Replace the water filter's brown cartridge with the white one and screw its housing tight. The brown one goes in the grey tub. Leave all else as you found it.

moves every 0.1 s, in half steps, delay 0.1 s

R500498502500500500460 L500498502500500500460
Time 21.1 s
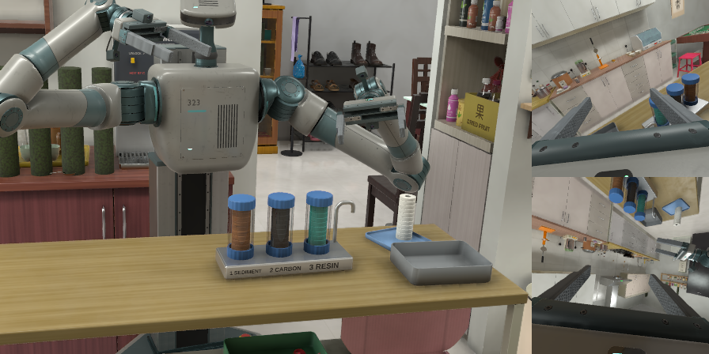C516 R459541624583528451551498586128e355573610 L562584625488522403403519516128e610632730

R504508499508502499460 L492504499504502499460
R509522491522506500460 L483512493512504498469
R521544481544514501485 L468524485525510498500
R531564471567524501500 L455534477537514496500
R541584460585536502500 L442548470549518496500
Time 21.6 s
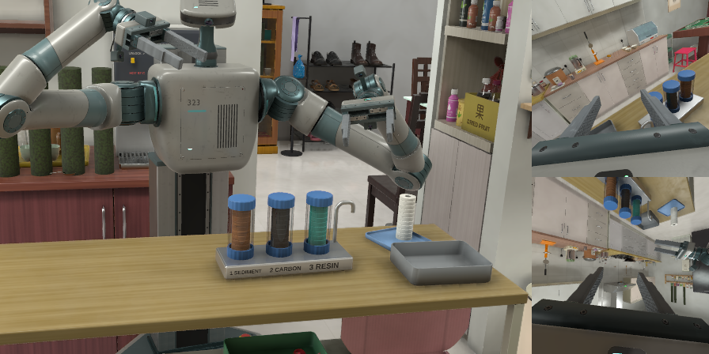C516 R461546622580536453555485582074e357573609 L559586623485531406404518521088e610629727

R548600455597548504500 L432556467560520493500
R550610451602558506500e580502470 L425560465566522494500
R550612451602566510500e566488478 L422558467566524492500
R550610451595574513500e568484481 L426558470562524494500
R548608453590582517500e561472486 L432556471554520493500e463442405
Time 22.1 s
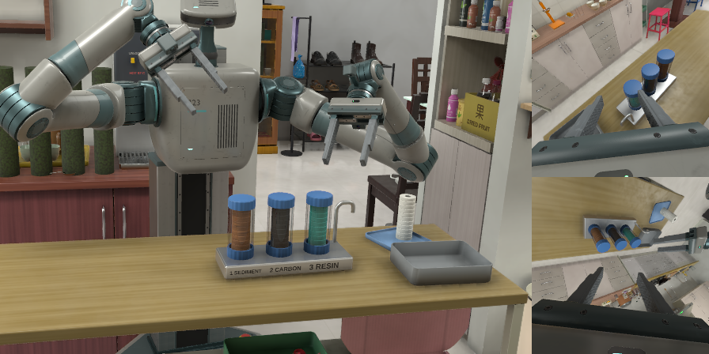C516 R473570611559573465581445521074e374571603 L543600615474571434410507543076e604613698

R548608453582588519500e574478484 L447552475539514494500e472454435
R548606453577594523500e575470488 L465544478523508498500
R548606453569598527500e585468489 L480530485510504500500
R550604455562602532500e588448496
R546596457549598534500e591438503
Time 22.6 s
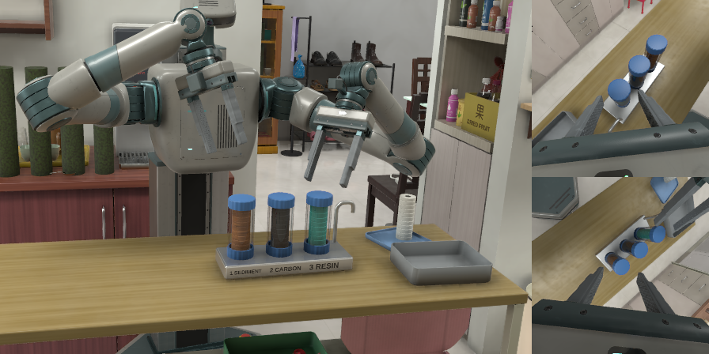C516 R484593601526595485573471439074e390564601 L536609610472582451413500550076e600608689

R539584460539590535500e590438507
R530566466528574529500e582448509
R522548475519556523500e567460509
R512530486510536514500e545474507
hold
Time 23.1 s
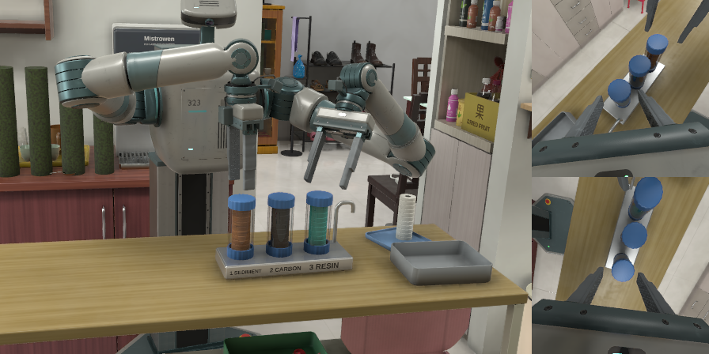C516 R490607594502600499537499407074e404555602 L536609610471582450413500550076e600608689

R500502498500508502500
hold
L498498502
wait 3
R497498504 L497498504
L497496504
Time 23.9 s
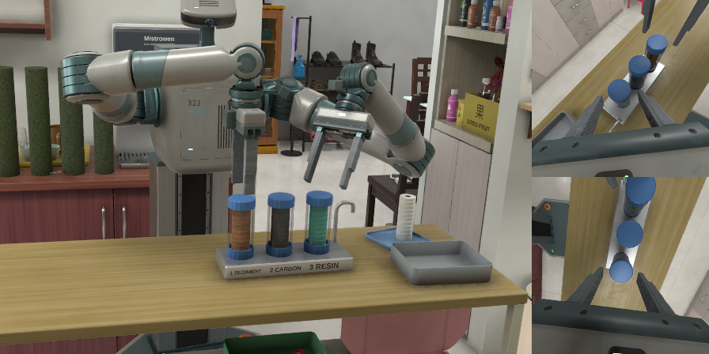C516 R490608593500600500532500405074e407553603 L536609610471582450413500550076e600608689

R497498504
hold
hold
R498500502500500500497 L496500501
R498518498500500500497 L493510495
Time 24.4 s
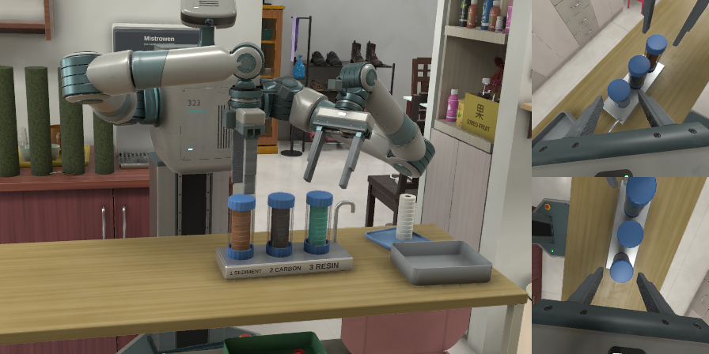C516 R490608594500600500532500405071e407553603 L536609610471582450413500550076e600608689

R499540494 L488524484
R499562494 L482542473
R499572496 L479554464
R498566500 L477556464
R498550502 L481552469
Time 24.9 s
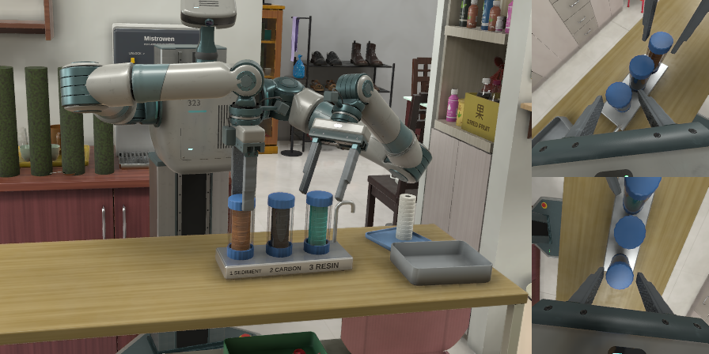C516 R490618592499600500532500405071e406558601 L533616605471582451413500550076e598612687

R497528504 L484540475
R497512504500498498500 L489530482
L491516491
R500498502
R500498502500500500500
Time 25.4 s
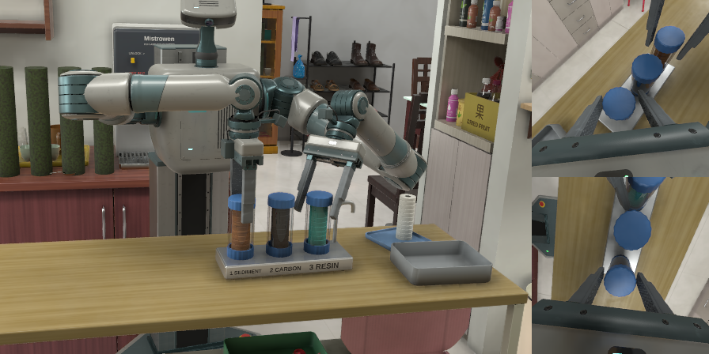C516 R490623592500600500533500406071e405561600 L530624600471582450413500550076e595617686

R500498502500500500460 L498498502500500500479
R500498502500500500460
R500498500500500500460
R500498500500500500490 L495498503
R500498500500500500490
R500498500500494500490 L495498503500500500496
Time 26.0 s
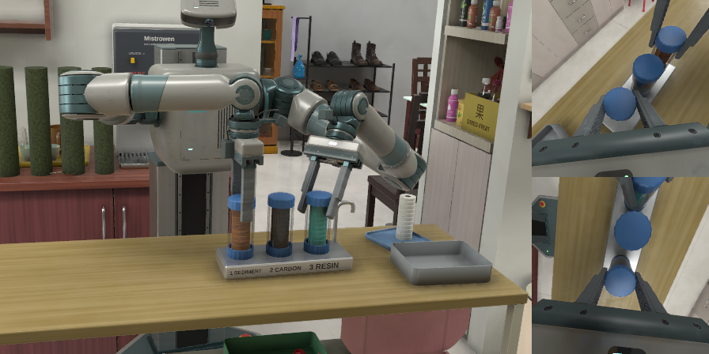C516 R490623593500600500533500406058e406561600 L531624600472582450413500550058e595617686

R500498500500488500500
R500498500500482500500
R500498500500478500500
hold
hold
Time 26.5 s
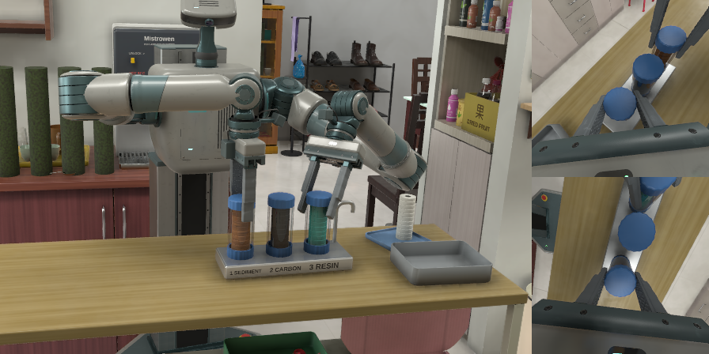C516 R490623593500600500541500409058e406562600 L531624600472582450413500550058e595617686

R500498500500494500500
hold
hold
hold
R500498500500472500500
R500498500500444500500
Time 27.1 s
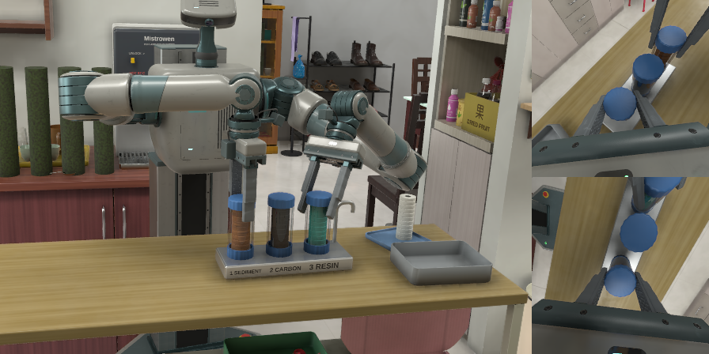C516 R490623593500600500543500410058e406562600 L531624600472582450413500550058e595617686

R500498500500408500500
R500498500500384500500
R500498500500370500500
R500498500500364500500
R500498500500364500500
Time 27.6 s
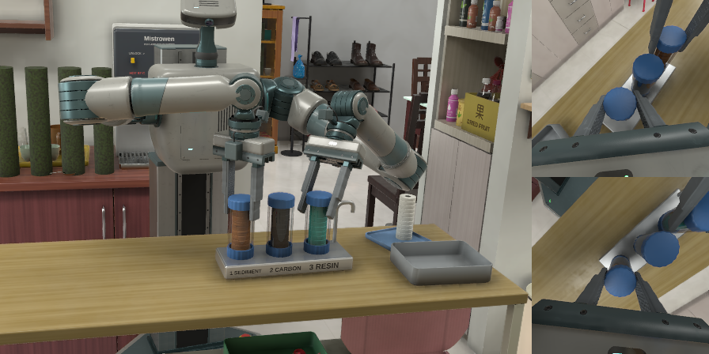C516 R490623593500600500592500460058e406565600 L531624600472582450413500550058e595617686

R500498500500364500500
R500496500500364500500e504510499
R500496500500362498500
R500496500500362498500
R500496500500362498500
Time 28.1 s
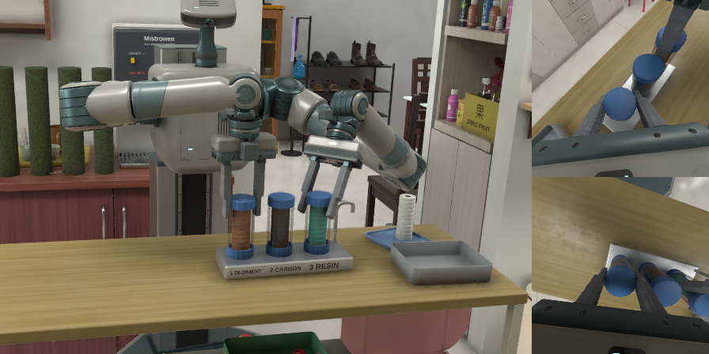C516 R490623593500600500584500554058e406567599 L531624600472582450413500550058e595617686

R500498500500364498500
R500498500500364498500
R500498500500364500500
R500498500500364500500
R500498500500362500500
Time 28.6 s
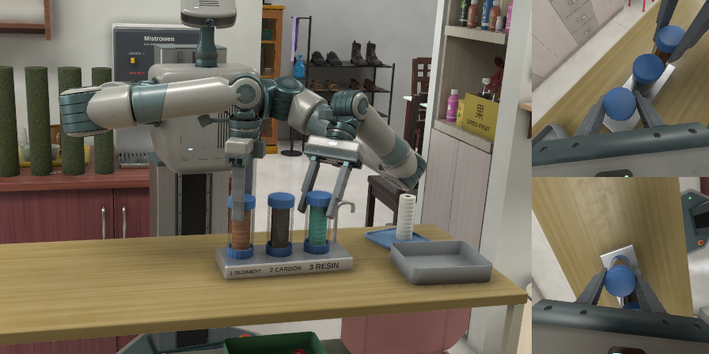C516 R490623593500600500501500600058e407570599 L531624600472582450413500550058e595617686

R500498500500362500500
R500498500500362500500
R500498500500364500500e504494501
R500498500500364500500e502480502
R500498500500364500500
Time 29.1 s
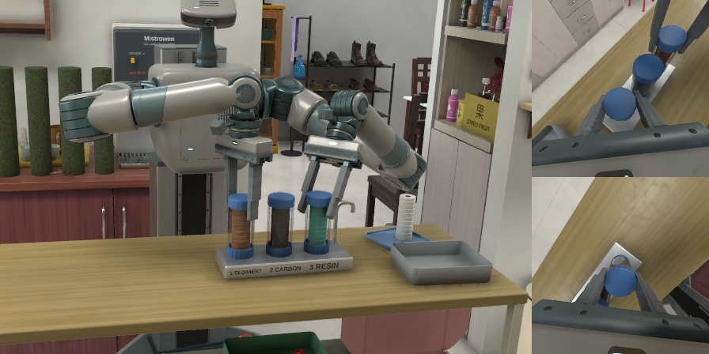C516 R490623593500600500417500556058e407571599 L531624600472582450413500550058e595617686

R500498500500364500500
R500498500500364500500
R500496500500362500500
R500496500500362500500
R500496500500362500500
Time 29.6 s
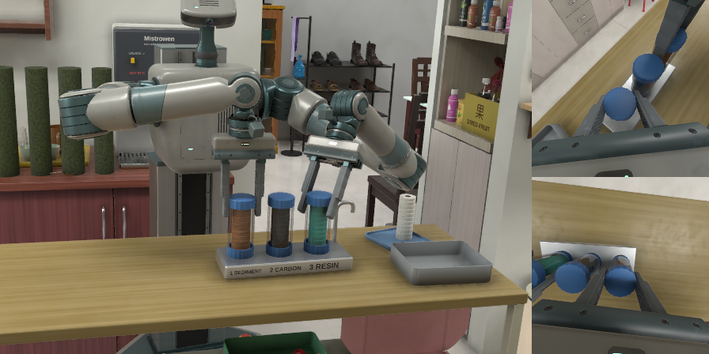C516 R490623593500600500407500462058e407572599 L531624600472582450413500550058e595617686

R500496500500368500500e508508499
R500498500500386500500
R500498500500410500500
R500498500500444500500
hold
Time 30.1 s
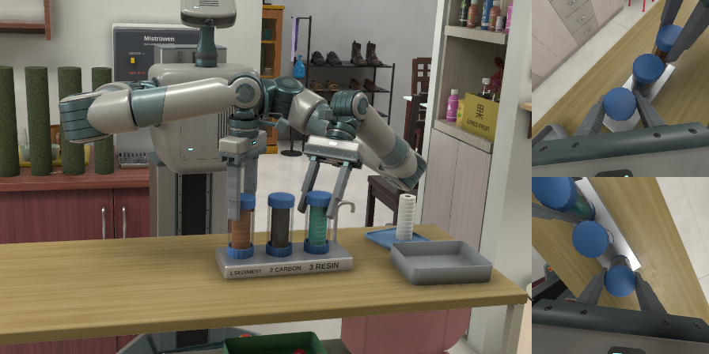C516 R490623593500600500461500408058e407573599 L531624600472582450413500550058e595617686

R500498500500490500500
hold
hold
hold
R500498500500508500515
R500498500500522500500
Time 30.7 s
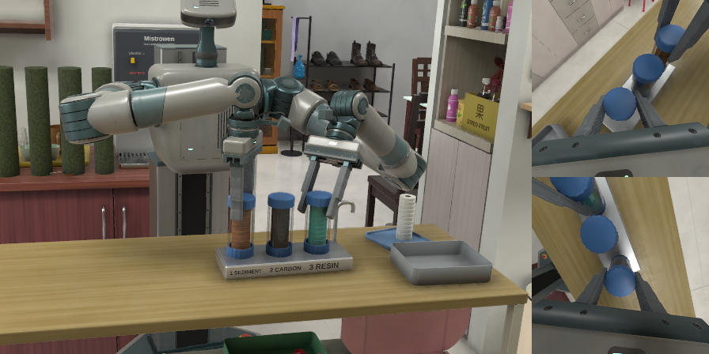C516 R490623593500600500472500404058e407573599 L531624600472582450413500550058e595617686

R500498500500548500500
R497498504500574500500
R497498504500602500500
R495498503500622500500e498486502
R497498504500634500500
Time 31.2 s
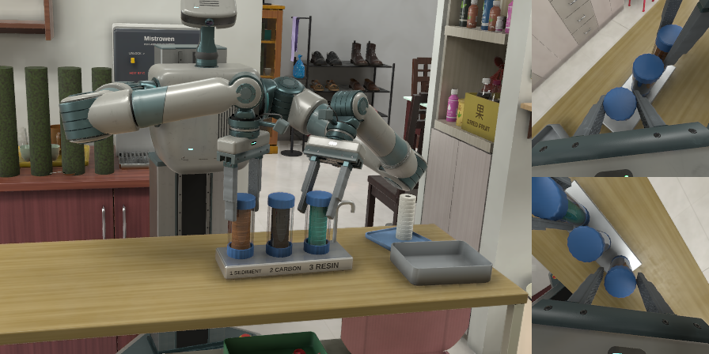C516 R491623593500600500439500421073e407572599 L531624600472582450413500550058e595617686

R497496504500640500500
R497496504500642500500
R498498502500642500500
R498498502500642500500
R498498502500642500500
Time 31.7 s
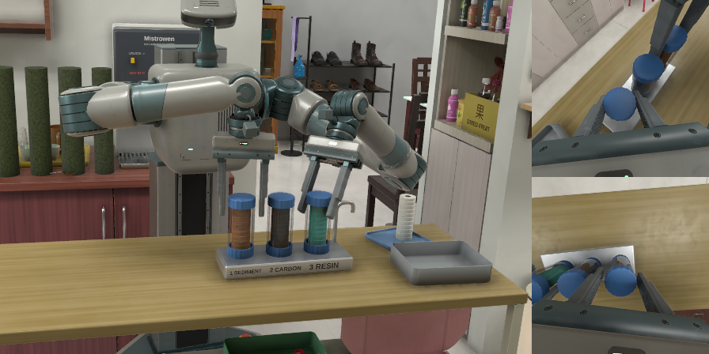C516 R490623593500600500402500519073e407569599 L531624600472582450413500550058e595617686

R498498502500642500500
R498498502500642500500
R498498502500642500500e502484502
R498498502500642500500
R500498502500642500500
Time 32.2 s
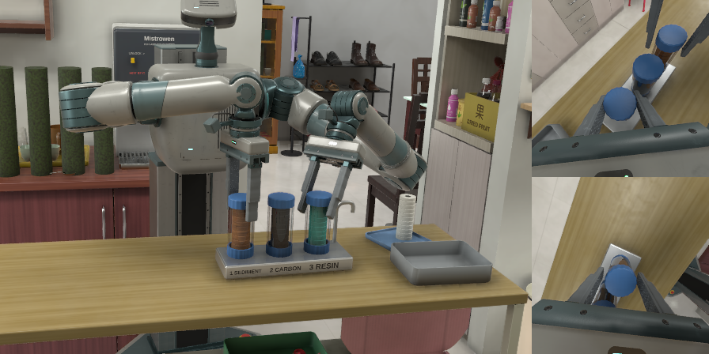C516 R490623593499600500466499594073e406566599 L531624600472582450413500550058e595617686

R498498502498642500500
R498498502498642500500
R497498504498642500500
R497498504500642500500e501482504
R498498502500642500500
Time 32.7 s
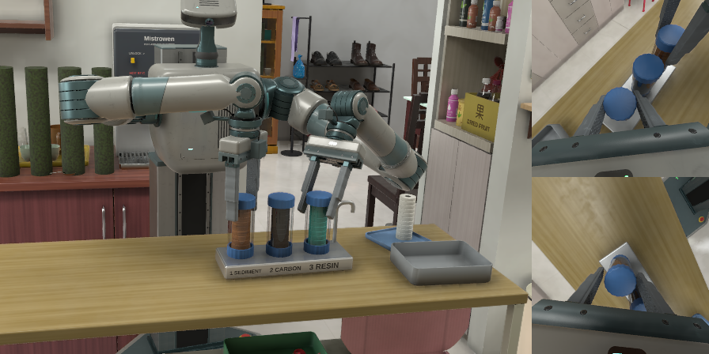C516 R490623593500600500563500577073e406563600 L531624600472582450413500550058e595617686

R500496502500642500500
R500498502500642500500
R498496502500642500500
R498498502498638500500
R498498502498624500500
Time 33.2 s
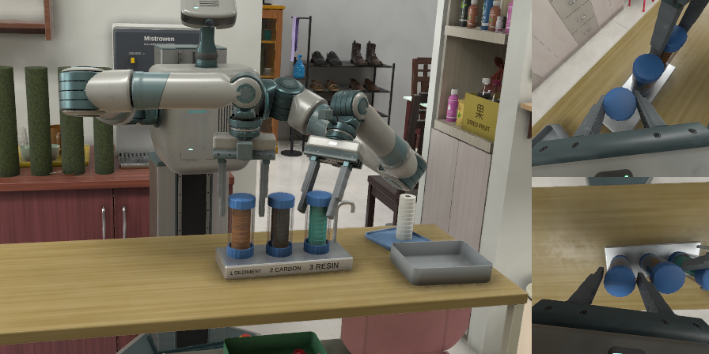C516 R490623593500600501600500495073e406559601 L531624600472582450413500550058e595617686

R498498502500606500500
R498498502500576500500
R498498502500548500482
R497498504500514500500
R497498504500488500500
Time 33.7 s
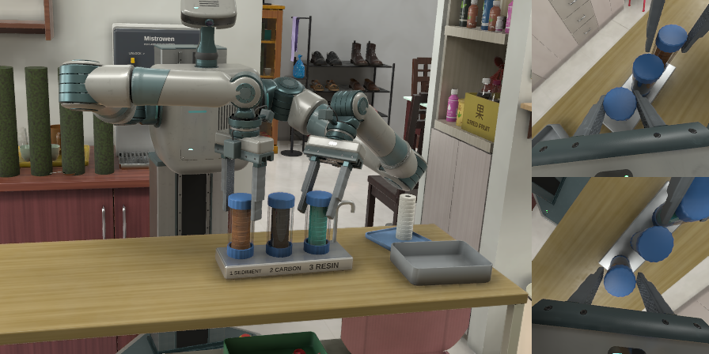C516 R490623593500600500573500431071e406557602 L531624600472582450413500550058e595617686

R500498502500458500500e504504499
R498498502500430500500
R500498502500402500500
R500496502500382500500
R500496502500372500500
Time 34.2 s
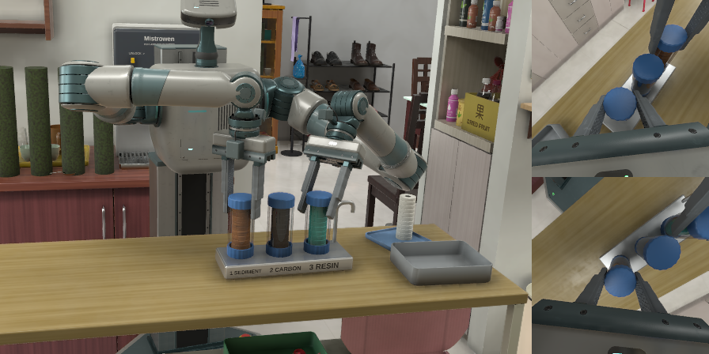C516 R490623593500600500594500465058e406558601 L531624600472582450413500550058e595617686

R500496502500368500500
R500496502500366500500
R500496502500366500500
R500496502500366500500
R500496502500366500500e505516497
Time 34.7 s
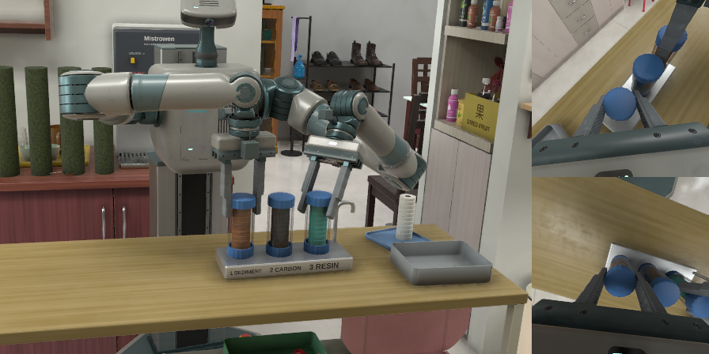C516 R490622593500600500587500549058e406562600 L531624600472582450413500550058e595617686

R500496502500366500500
R500496502500364500500
R500496502500364500500
R500496502500366500500
R500496502500366500500
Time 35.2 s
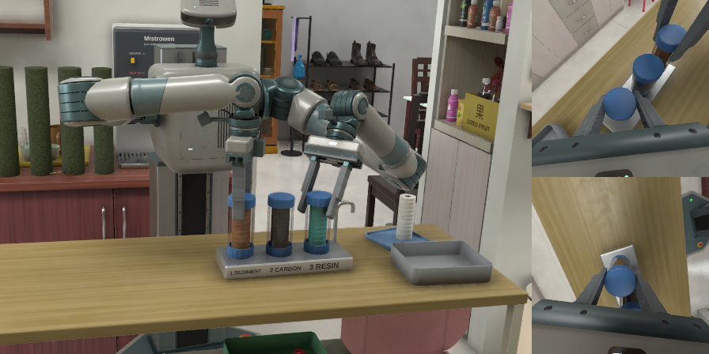C516 R490622593500600500498500600058e406566599 L531624600472582450413500550058e595617686

R500496502500366500500
R500496502500366500500
R500496502500366500500e506510499
R500496502500364500500
R500496502500364500490
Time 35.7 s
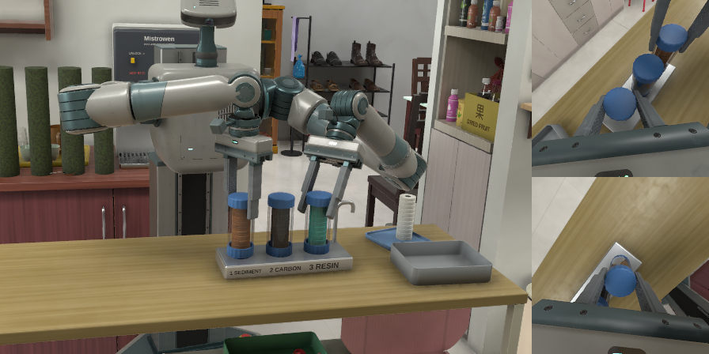C516 R490622593500600500422500563058e406568599 L531624600472582450413500550058e595617686

R500496502500364500500
R500496502500366500500
R500496502500366500500
R500494502500366500500
R500492502500366500500
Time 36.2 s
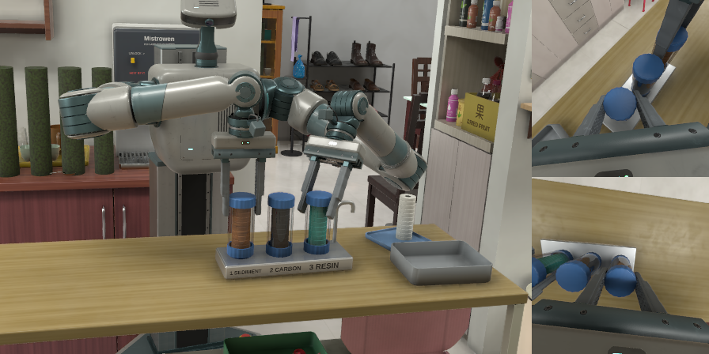C516 R490622593500600500404500470058e407571599 L531624600472582450413500550058e595617686

R500490502500370500500
R500490502500386500500e504498501
R500488502500410500500e504496501
R498488502500444500500e504496501
hold
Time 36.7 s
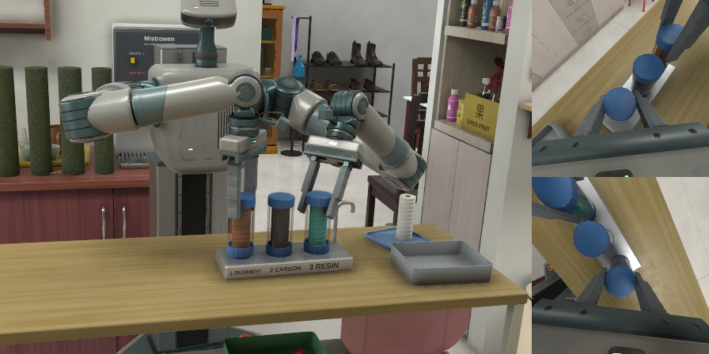C516 R490622593500600500462500408058e407572599 L531624600472582450413500550058e595617686

hold
hold
hold
R500488502500510500514
R500488502500522500500
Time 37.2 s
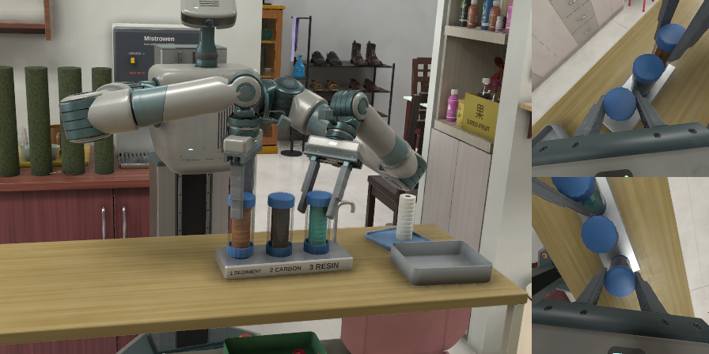C516 R490622593500600500473500404058e407572599 L531624600472582450413500550058e595617686

R497496504500546500500
R497504504500572500500e495476503
R496504501500600500500
R498502502500620500500e499470504
R498504502500630500500
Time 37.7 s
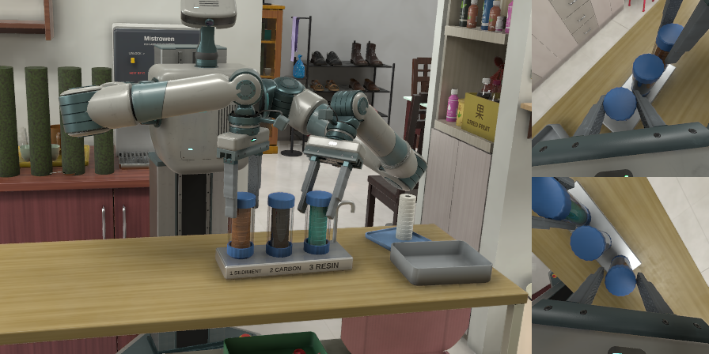C516 R490621593500600500433500426072e406567599 L531624600472582450413500550058e595617686

R498504502500634500500
R497502504500636500500
R497500504500638500500e502486502
R497498504500638500500
R498498502500638500500
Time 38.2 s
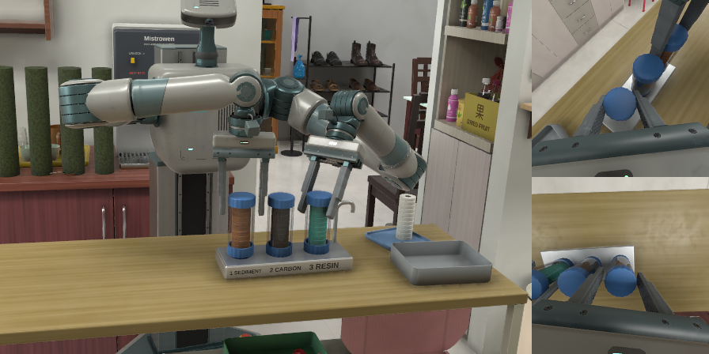C516 R490622593500600500401500515072e406564600 L531624600472582450413500550058e595617686

R498498502500636498500
R498498502500636498500e499484504
R498498502500636500500
R500496502500638500500
R500498502500638500500
